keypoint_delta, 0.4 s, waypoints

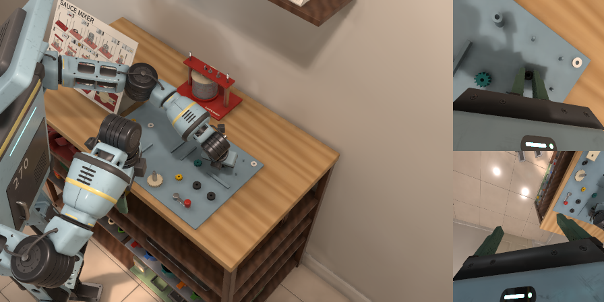R -186 1052 737, 0 100 1, 15 -1 99, 110. L 57 1424 1118, 15 91 40, 94 0 -34, 16. Base. Camera 1450, 4 77 63, 100 -5 0

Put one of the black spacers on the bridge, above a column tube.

L498459507494501503507501497 B500500500
